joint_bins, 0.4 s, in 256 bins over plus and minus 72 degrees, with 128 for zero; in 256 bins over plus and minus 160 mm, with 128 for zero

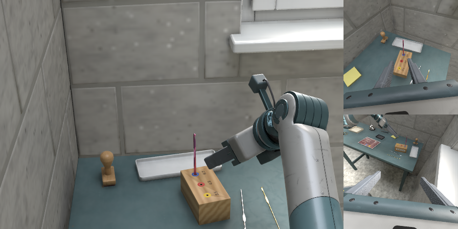R joints 56 44 -31 113 -86 80 -16, 605 -139 295, 23 74 -63, 96 -30 0, 128. L joints 31 51 -19 118 -139 78 36, 683 388 164, 74 -5 -68, -1 -100 7, 44. Torso joints 674. Camera -2 1053 784, 69 -54 -48, -63 -78 -2

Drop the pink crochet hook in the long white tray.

128 128 128 128 128 128 128 255 138 118 118 113 123 134 124 80 128
